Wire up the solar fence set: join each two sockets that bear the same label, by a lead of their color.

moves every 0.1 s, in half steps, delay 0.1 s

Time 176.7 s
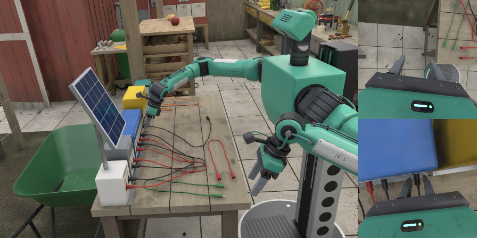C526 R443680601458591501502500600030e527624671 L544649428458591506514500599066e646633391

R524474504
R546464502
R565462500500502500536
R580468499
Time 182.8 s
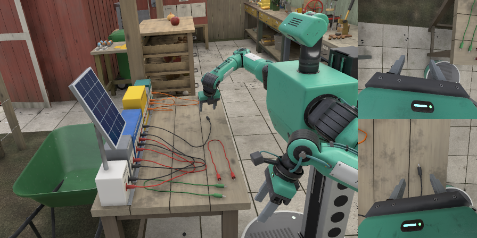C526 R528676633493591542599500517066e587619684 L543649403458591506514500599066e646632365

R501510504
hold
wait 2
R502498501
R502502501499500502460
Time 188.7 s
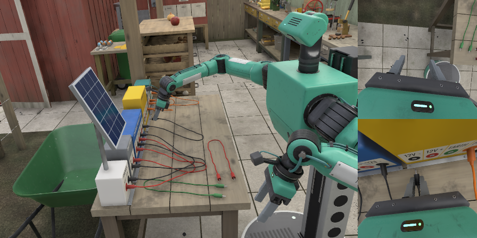C526 R453680623458591500502501600014e555623672 L543649403458591506514500599066e646632366

R480496502502502501500
R479498501
R481498500
R483498501
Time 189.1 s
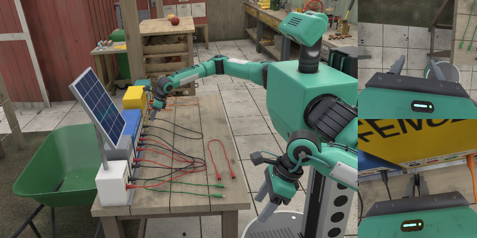C526 R449680623458591502504500600014e552623670 L543649403458591506514500599066e646632366

R485498501
R485498501
R485498501
R485498501
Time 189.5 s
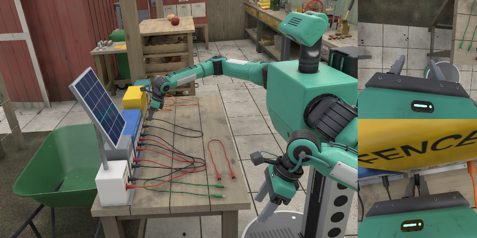C526 R445680623458591501503500600014e550624668 L543649403458591506514500599066e646632366

R483498501
R480498502
R480498502
R487498502499502502500
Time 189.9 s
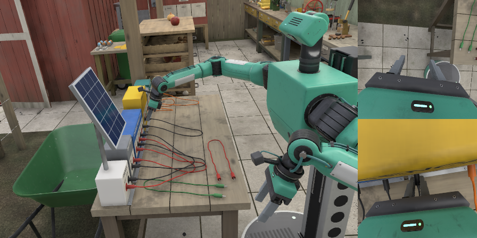C526 R443679623459591502503500600014e547624667 L543649403458591506514500599066e646632366

hold
hold
R497498503
R506498502
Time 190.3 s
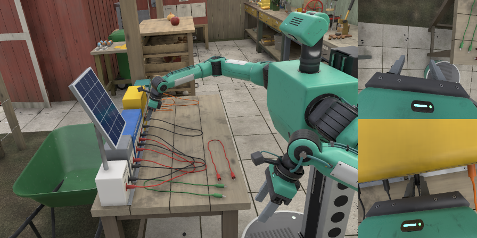C526 R443679623459591502504500600014e547624666 L543649403458591506514500599066e646632365

hold
R506498500
hold
hold
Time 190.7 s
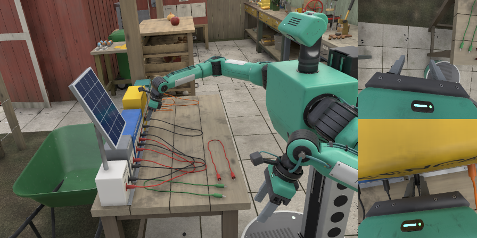C526 R443680623458591502504500600014e548624667 L543649403458591506514500599066e646632366

R504498499500500500517
hold
hold
hold
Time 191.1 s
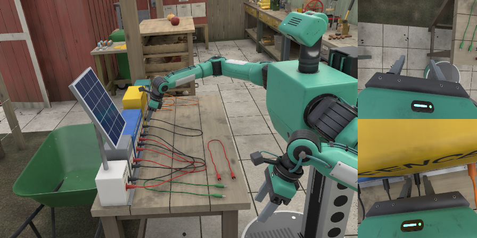C526 R444680623458591502504500600031e548624668 L543649403458591506514500599066e646632366

R502496501
R512482496
R525466487
R543462466500496500500
R555470440500492500535
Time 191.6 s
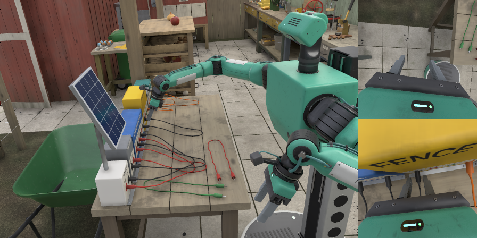C526 R446676622458591502504500600031e550623668 L543649403458591506514500599066e646632366

R562482421500482500500
R563490411500472500500
R558496414500466500500e498496499
R554498419500462500500e493492496
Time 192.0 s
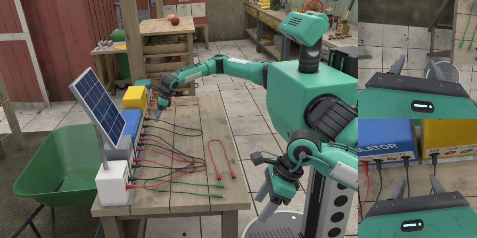C526 R458672607458590497491500600065e552622670 L543649403458591506514500599066e646632366

R553500421501460498500e491496495
R553500421499460497500
R553498421498462499500
R555498421500462500500
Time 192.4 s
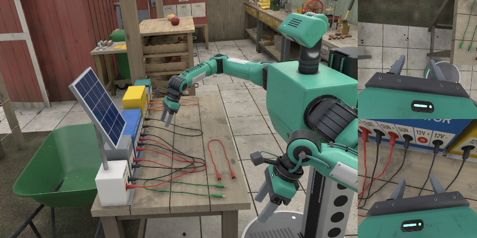C526 R470672589461591485464499593066e550622669 L543649403458591506514500599066e645633365

R555498421500462500500
R553498421498462499500
R553500421498462499500
R555500423500462500500
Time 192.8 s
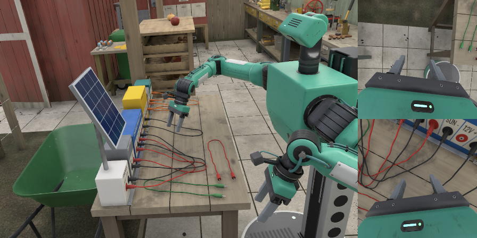C526 R481672572466591475439499579066e546623666 L543649403458591506514500599066e645633365

R555498423500460500500e465498472
R555498423500460500500
R557498424498462499500
R557500424498462499500
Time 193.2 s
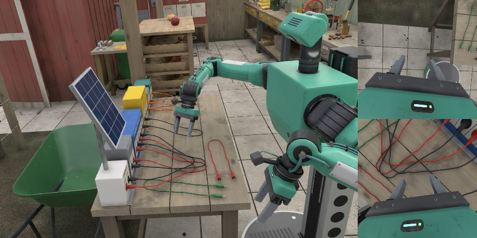C526 R491672557473591467421499561066e539623661 L543649403458591506514500599066e646632366

R555498423500462500500
R557498424500462500500
R557498424500462500500e452498446
R556498426500462500500
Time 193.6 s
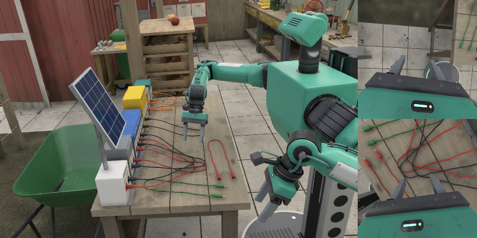C526 R504672539485591461406499534066e530625651 L543649403458591506514500599066e646632366

R556498426500462500500
R557498424498462499500
R558502420498466499500
R559506418500472500500
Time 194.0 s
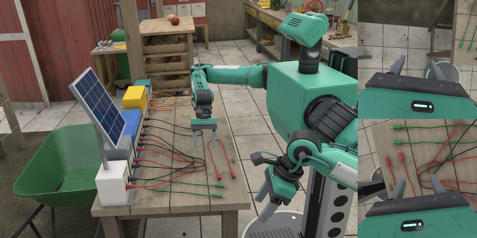C526 R516672522497591458400499506066e520625638 L543649403458591506514500599066e646633366

R548514430500482500500
R535520446498492499500e476508439
R518518470498498499500e487506468
R506514487e495510484
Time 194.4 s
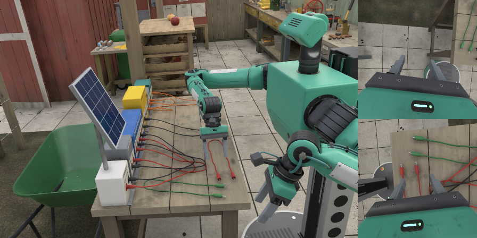C526 R526675506503591458400500491066e512627622 L543649403458591506514500599066e646632366

hold
hold
R501498503
hold
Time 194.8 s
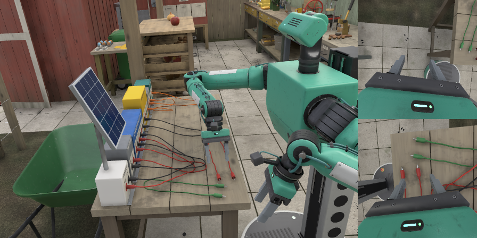C526 R527677505503591458400500491066e512629620 L543649403458591506514500599066e646632366

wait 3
R501500504
hold
R501498503
hold
hold
R501518496500500500460
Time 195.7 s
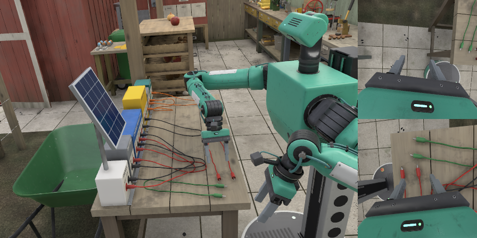C526 R526677505503591458400500491066e512629620 L543649403458591506514500599066e646632366

R499540489
R499556483
R501560479500502500500
R502550482
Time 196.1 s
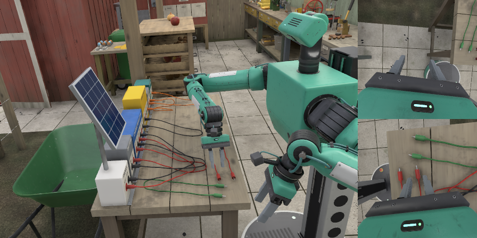C526 R526685502504591458400500491025e512633617 L543649403458591506514500599066e646632366

R504532489
R502514494
hold
hold
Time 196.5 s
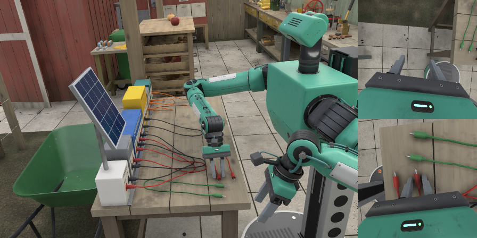C526 R526693499503591458400500492026e511638614 L543649403458591506514500599066e646632366

R503498503500500500474
hold
hold
hold
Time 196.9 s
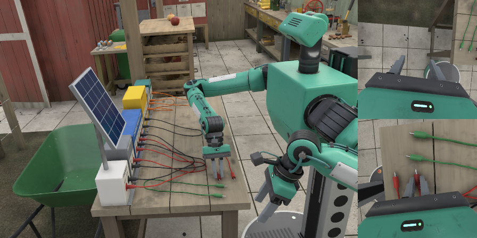C526 R526693499503591458400500492014e511638614 L543649403458591506514500599066e646632366

R502494501
R502478501
R501456503
R497428508500504500500e494456506
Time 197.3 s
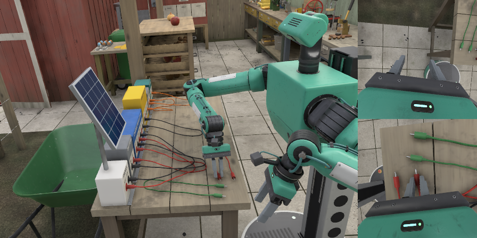C526 R526691499503591458400500492013e511638614 L543649403458591506514500599066e646632366

R495412515500508500500e495444515
R487420534500512500500
R479442558500518500500
R467468582500528500500
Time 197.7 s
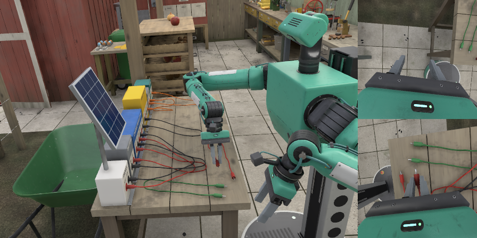C526 R525675502501591458400500498013e511628617 L543649403458591506514500599066e646632366

R461486601500534500500
R459496606500536500500
R458500608500538500500e562494598
R456500608500540500500e567490591
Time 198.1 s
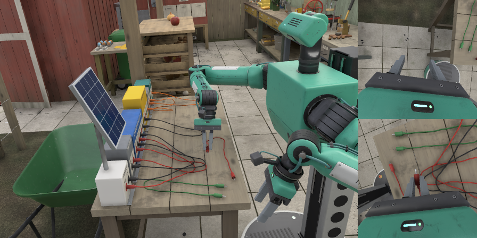C526 R516671522491591459402500521013e520625638 L543649403458591506514500599066e646632366

R458498608500538500500e572490589
R458500608500538500500e573490579
R456500608502538501500
R456498608502538501500
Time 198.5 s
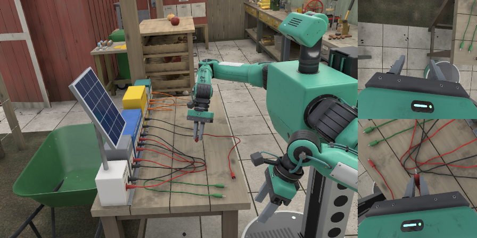C526 R507671545480590462412501548013e535623657 L543649403458591506514500599066e646633366

R458498608500538500500
R458500608500540500500
R458500608502540501500
R458498608502538501500
